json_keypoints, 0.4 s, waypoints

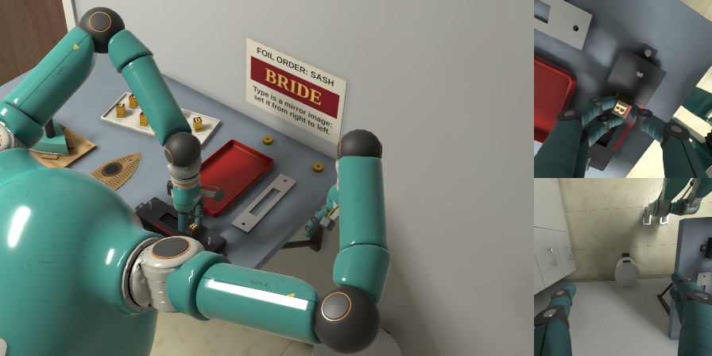R 351 -396 220, 0 0 -100, 0 100 0, 126, tips 0 -75 146, 12 74 147, -12 74 147. L 322 -26 44, 2 0 -100, -91 -42 -2, 8, tips 0 14 145, 12 -16 147, -12 -5 143. Base. Camera -447 -784 1207, 59 42 -68, 60 -80 3
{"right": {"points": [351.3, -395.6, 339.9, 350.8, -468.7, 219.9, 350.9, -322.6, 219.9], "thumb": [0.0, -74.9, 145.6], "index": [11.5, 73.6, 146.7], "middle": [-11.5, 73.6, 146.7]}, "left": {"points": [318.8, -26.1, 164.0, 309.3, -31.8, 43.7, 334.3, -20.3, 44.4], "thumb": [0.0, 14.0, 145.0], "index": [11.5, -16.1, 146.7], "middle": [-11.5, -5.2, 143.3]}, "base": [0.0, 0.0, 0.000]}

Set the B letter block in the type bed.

{"right": {"points": [351.5, -395.8, 340.3, 351.5, -468.6, 220.2, 351.6, -322.5, 220.4]}, "left": {"points": [319.4, -26.5, 168.0, 305.0, -34.1, 47.6, 339.0, -18.4, 48.4], "thumb": [0.0, 19.6, 145.2], "index": [11.5, -21.6, 146.8], "middle": [-11.5, -10.9, 144.1]}, "base": [0.3, -0.2, 0.000]}
